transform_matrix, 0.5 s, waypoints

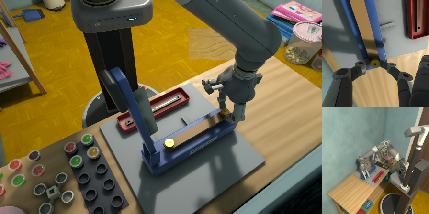R 550 314 116, -4 0 -100, -100 4 4, 24, tips 0 -25 176, 30 123 159, 0 22 178, -30 124 158. Base. Camera 893 -7 686, -58 17 -80, 28 96 0
matrix: -0.039 -0.999 -0.037 0.550 -0.999 0.039 0.000 0.314 0.002 0.037 -0.999 0.116; gripper: 0.024; thumb: 0.000 -0.025 0.176; index: 0.030 0.123 0.159; middle: 0.000 0.022 0.178; ring: -0.030 0.124 0.158
base: 0.000 0.000 0.000

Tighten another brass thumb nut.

matrix: -0.148 -0.988 -0.037 0.549 -0.989 0.148 0.004 0.314 0.002 0.037 -0.999 0.117; gripper: 0.008; thumb: 0.000 -0.009 0.171; index: 0.030 0.109 0.170; middle: 0.000 0.001 0.170; ring: -0.030 0.109 0.170
